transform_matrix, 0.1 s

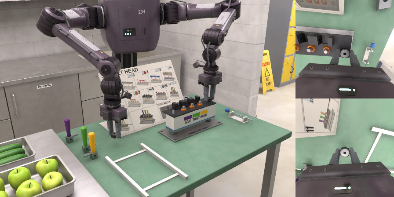R 467 -212 56, 0 0 -100, 85 53 0, 31. L 421 263 128, 0 0 -100, -25 97 0, 30. Base. Camera 1497 -428 604, -88 31 -36, 34 94 -2
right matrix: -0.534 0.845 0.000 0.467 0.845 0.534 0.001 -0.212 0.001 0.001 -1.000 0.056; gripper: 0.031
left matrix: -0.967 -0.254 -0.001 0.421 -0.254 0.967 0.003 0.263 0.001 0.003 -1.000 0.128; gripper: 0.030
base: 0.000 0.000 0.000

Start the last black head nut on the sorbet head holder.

right matrix: -0.592 0.806 -0.001 0.470 0.806 0.592 0.001 -0.171 0.002 0.000 -1.000 0.079; gripper: 0.018
left matrix: -0.967 -0.254 -0.001 0.421 -0.254 0.967 0.000 0.263 0.001 0.001 -1.000 0.128; gripper: 0.018
